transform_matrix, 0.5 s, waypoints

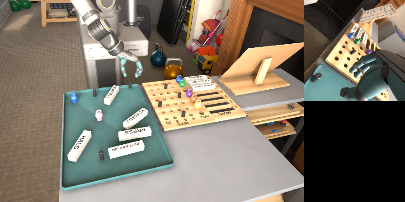R 326 68 101, 0 0 -100, 16 99 0, 32, tips 12 17 105, 18 62 106, 3 62 105. Base. Camera 1096 -95 548, -76 26 -60, 29 96 5
matrix: -0.986 0.164 0.000 0.326 0.164 0.986 0.003 0.068 0.001 0.003 -1.000 0.101; gripper: 0.032; thumb: 0.012 0.017 0.105; index: 0.018 0.062 0.106; middle: 0.003 0.062 0.105
base: 0.000 0.000 0.000

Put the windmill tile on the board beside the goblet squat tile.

matrix: -0.872 0.489 0.003 0.334 0.489 0.872 -0.004 -0.014 -0.005 -0.002 -1.000 0.069
